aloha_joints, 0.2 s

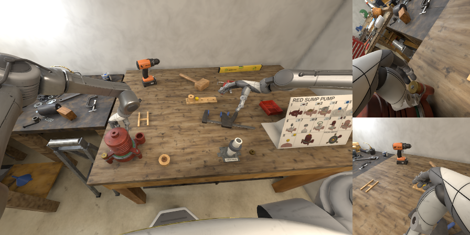R joints 70 94 -86 118 121 -19 17, 577 -332 264, -10 61 -79, 98 17 1, 104, tips 8 -18 128, 25 121 130, 6 121 130, -12 122 126. L joints 88 40 -112 81 -99 81 -53, 596 232 86, -22 0 -97, -34 -94 8, 31, tips 15 -27 134, 25 -75 135, 7 -74 135, -11 -44 71. Torso joints 894. Base. Camera 134 -13 689, 65 -9 -76, -14 -99 0
[1.528, 0.700, -1.951, 1.415, -1.729, 1.410, -0.924, 0.30, 0.015, -0.027, 0.134, 0.025, -0.075, 0.135, 0.007, -0.074, 0.135, -0.011, -0.044, 0.071, 1.230, 1.648, -1.503, 2.059, 2.116, -0.324, 0.304, 1.00, 0.008, -0.018, 0.128, 0.025, 0.121, 0.130, 0.006, 0.121, 0.130, -0.012, 0.122, 0.126, 0.894, 0.000, 0.000, 0.000]

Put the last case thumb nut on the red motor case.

[1.539, 0.705, -1.932, 1.376, -1.667, 1.461, -0.891, 0.30, 0.014, -0.027, 0.134, 0.025, -0.075, 0.135, 0.006, -0.075, 0.135, -0.011, -0.044, 0.071, 1.230, 1.648, -1.503, 2.059, 2.116, -0.324, 0.304, 1.00, 0.007, -0.019, 0.128, 0.025, 0.121, 0.130, 0.007, 0.121, 0.130, -0.012, 0.122, 0.126, 0.894, 0.000, 0.000, 0.000]
